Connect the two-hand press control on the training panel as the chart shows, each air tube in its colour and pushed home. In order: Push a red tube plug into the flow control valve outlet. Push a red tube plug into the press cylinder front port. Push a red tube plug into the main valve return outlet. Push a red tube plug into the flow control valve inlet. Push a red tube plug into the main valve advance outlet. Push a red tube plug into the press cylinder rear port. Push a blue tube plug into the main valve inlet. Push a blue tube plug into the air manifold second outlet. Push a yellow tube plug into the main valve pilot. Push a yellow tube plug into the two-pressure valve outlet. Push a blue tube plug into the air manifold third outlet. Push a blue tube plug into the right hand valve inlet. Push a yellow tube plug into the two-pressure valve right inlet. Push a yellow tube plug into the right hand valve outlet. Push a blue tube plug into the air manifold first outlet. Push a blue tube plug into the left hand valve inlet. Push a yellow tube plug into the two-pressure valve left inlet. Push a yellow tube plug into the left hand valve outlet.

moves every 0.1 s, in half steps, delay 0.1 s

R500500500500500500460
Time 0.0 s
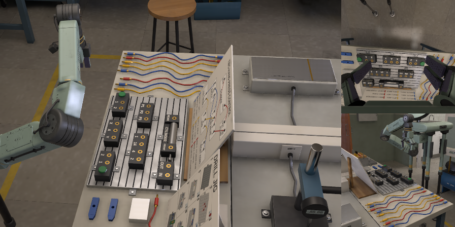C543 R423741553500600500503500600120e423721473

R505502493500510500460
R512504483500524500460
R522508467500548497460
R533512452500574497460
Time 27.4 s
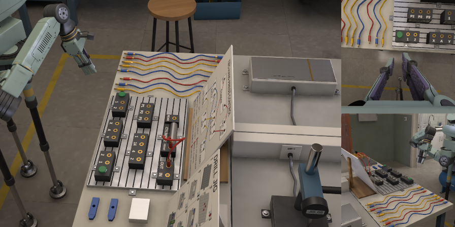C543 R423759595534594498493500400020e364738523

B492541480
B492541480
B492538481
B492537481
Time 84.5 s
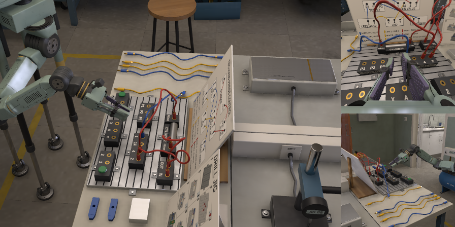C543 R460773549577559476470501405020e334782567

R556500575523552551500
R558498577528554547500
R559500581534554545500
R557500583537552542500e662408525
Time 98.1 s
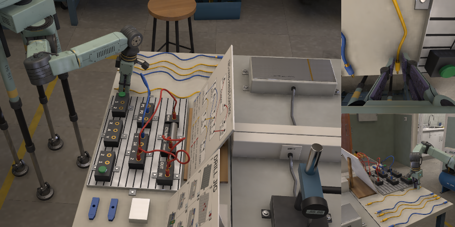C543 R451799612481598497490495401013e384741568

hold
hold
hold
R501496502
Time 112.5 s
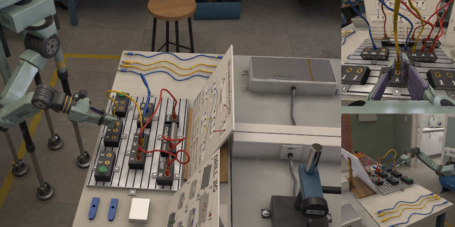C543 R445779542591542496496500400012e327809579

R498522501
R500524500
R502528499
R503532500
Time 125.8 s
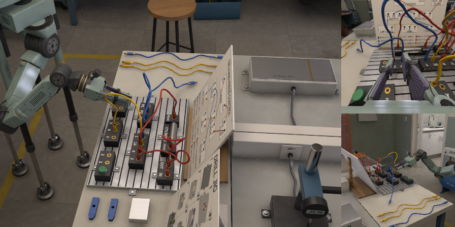C543 R457773568587544480477501403020e336799571

R536496563519562542500
R543498563520566538500
R549498560526566535500e680346493
R555498558531566532500e655338523
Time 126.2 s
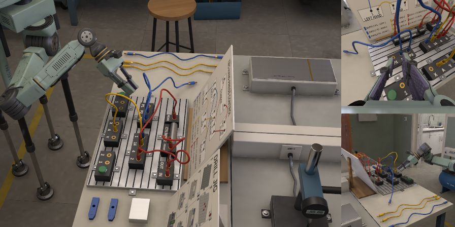C543 R464772581554572456436501423020e369763561

R558500556534566529500e627336548
R556500553536566522500e603368560
R559498553540566517500e605424559
R561500553543564511500
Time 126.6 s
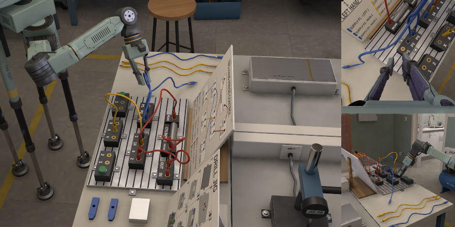C543 R477772593516590460407501464020e394736573

R563504552545564507500e586488546
R562504550542564501500e563492539
R565500551539566494500
R569504547532568492500
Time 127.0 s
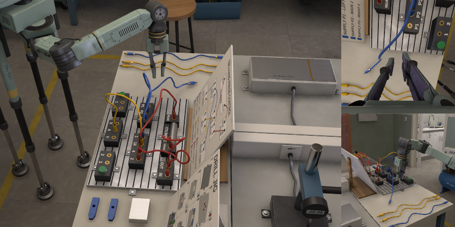C543 R490772605499599488401500513020e411735582

R577506543524570491500
R582508544513574494500
R584512543505574496500
R588518542500568497500
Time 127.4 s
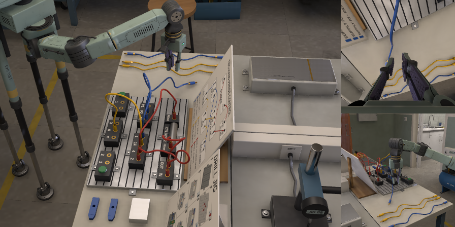C543 R507773614501600503422498562020e424737592

R580520535499554498500
R559518524499532498500
R538514515497516497500
R517508505497506497500
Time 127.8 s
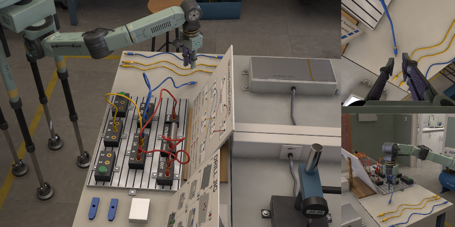C543 R522777621502600503447499585020e435738605

R506502501
hold
hold
hold
R496512495502496499508
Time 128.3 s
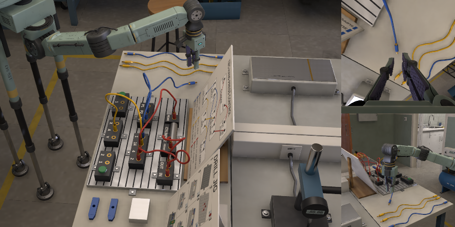C543 R523777622503600502448500586020e435739605

R491524489502494496500
R485542481505492493500
R481554480505490491500
R483560483505490493500
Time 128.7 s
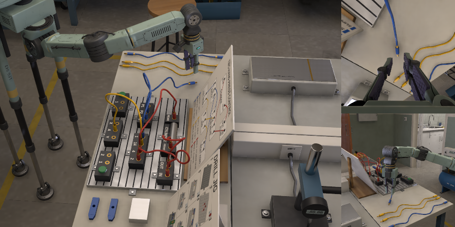C543 R521784619506600504444500583028e429742595

R490558490503494497500
R496550495502498499500
R499538498
R500522500
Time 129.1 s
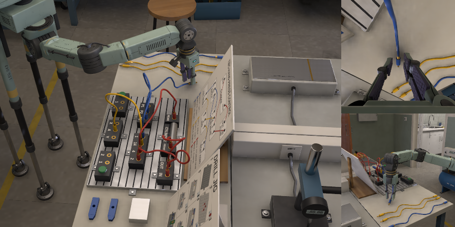C543 R519796617509599506441500581028e427748590

R500510500
hold
hold
hold
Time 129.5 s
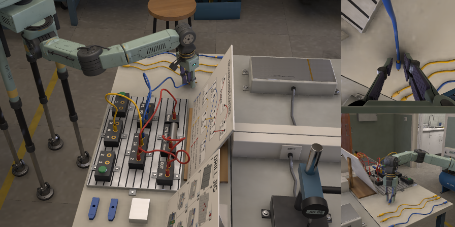C543 R519798617509599506441500581028e427748590

hold
hold
R500500500500500500472
hold
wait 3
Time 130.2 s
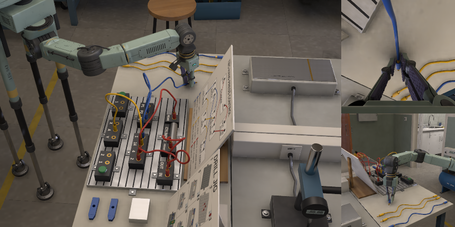C543 R519798617509599506441500581012e427748590

hold
hold
hold
R500494500
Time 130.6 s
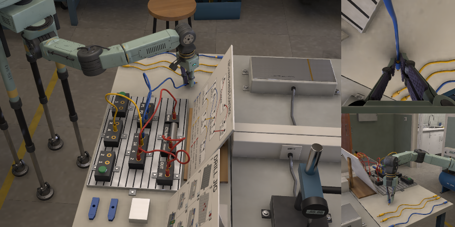C543 R519798617509599506441500581012e427748590

R500484500
R495464497500494500500
R485440491500484500500
R467424478500470500500e480476488
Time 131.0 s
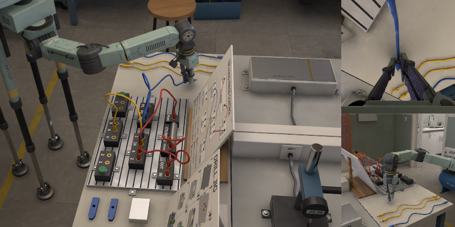C543 R517790616509599507437500577012e425745590

R444420466500452500500
R424430454500440500500
R408446444498434501500
R398468436493432504500
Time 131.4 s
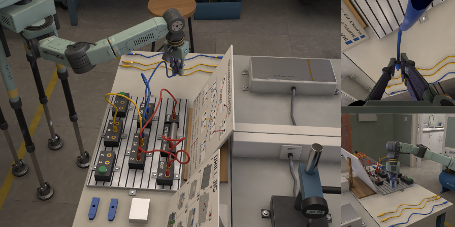C543 R502775607506599509411502545012e414740582

R393484432487434506500
R389492431477434506500
R389496431470436504500e405494459
R387498427466434502500
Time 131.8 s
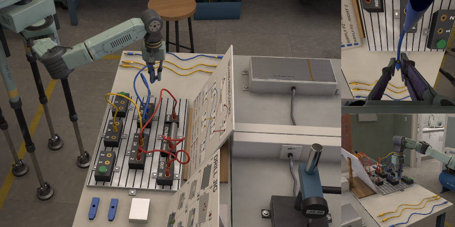C543 R479773592502600494400502498012e394738572

R388498423466434497500
R394498424467436491500e349496476
R398498423467436488500e332506487
R400498419469436484500e326540495
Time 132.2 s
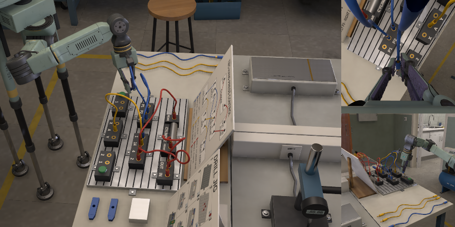C543 R455772575517595473413501450012e361739566

R403500416472436479500
R409500411474436475500
R418498406477436472500
R428498396480434470500
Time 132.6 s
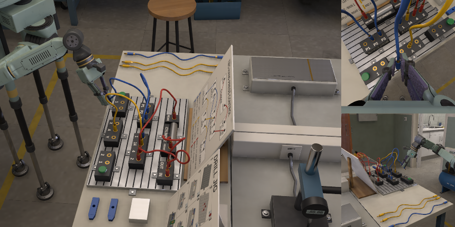C543 R436772556548583471447501415012e325762570

R445496388485434469500
R461494382488440466500
R471492376489448465500
R481492376492464465500
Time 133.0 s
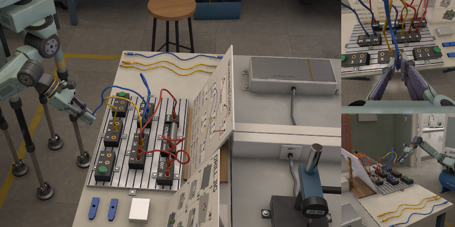C543 R426770531576565493490502401012e319786574

R491496378495482465500
R511504390496494470500
R542516412497498477500
R566526441497502484500
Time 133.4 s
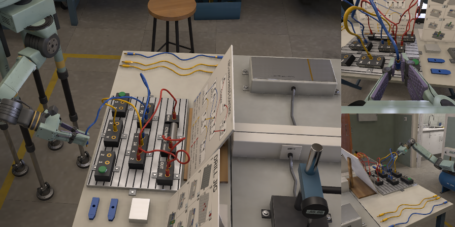C543 R428771507589546500500501400012e330791570

R577538471
R566538490499502498500
R543528499
R520516502
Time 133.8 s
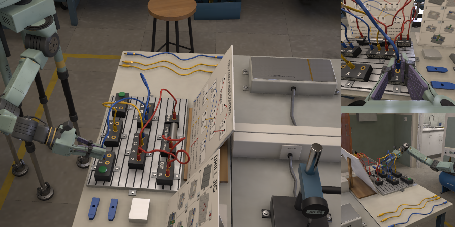C543 R441779503591542499499501400012e338794569

R507506502
R504500502
hold
hold
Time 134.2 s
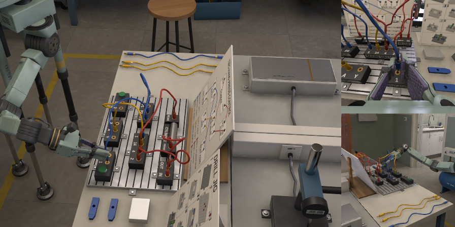C543 R442779503590543499499500400012e339795569

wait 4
R498508501497500500500
R497518503
R497524503497500500500
R498526501
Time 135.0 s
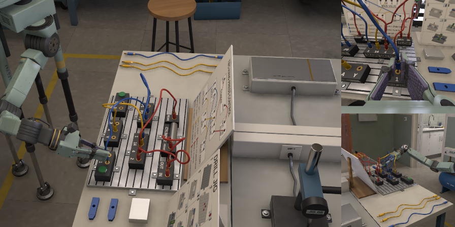C543 R441782503590543498499499400012e338797570

R500530500
R504536499
R504530499
hold
